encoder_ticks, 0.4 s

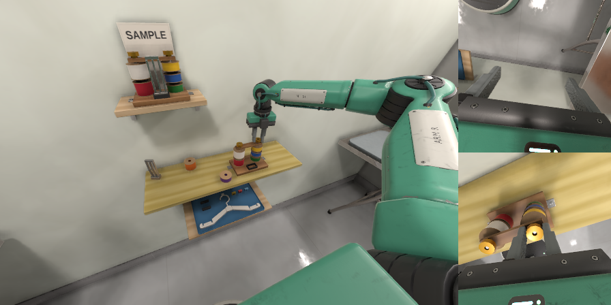R joints 118 52 -120 91 -73 82 44, 626 -363 132, 1 0 -100, -18 -98 0, 27. L joints 1 87 23 130 103 -110 41, 365 437 175, 0 0 -100, 0 100 0, 110. Torso joints 588. Base. Head -21 38. Camera 134 -31 511, 73 -29 -62, -36 -93 0
3391,2637,686,3086,1214,2985,2554,27,2057,3037,2307,3522,3220,797,2517,110,588,0,0,2048,1805,2483

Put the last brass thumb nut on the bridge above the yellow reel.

3416,2626,641,3083,1241,2966,3126,21,2057,3039,2306,3521,3221,799,2517,110,587,0,0,2048,1806,2483
